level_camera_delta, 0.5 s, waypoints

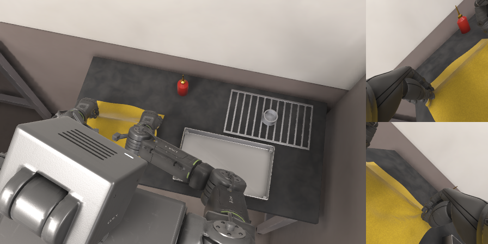R -106 1133 454, 3 99 10, 21 -10 97, 0, tips 14 38 102, 17 49 105, 4 51 104, -10 46 103, -23 47 92. L -294 1133 494, 2 99 10, -22 11 -97, 0, tips 14 -33 106, 20 -43 106, 2 -38 105, -10 -38 102, -23 -40 92. Base. Camera 1199, 1 92 38, 100 -1 0

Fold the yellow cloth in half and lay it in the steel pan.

R521385497536500492500t500509496i500489496m500498499r500500500l500500500 L519385498536500492500t501475490i496514494m502505497r500500500l499499500 B500500500
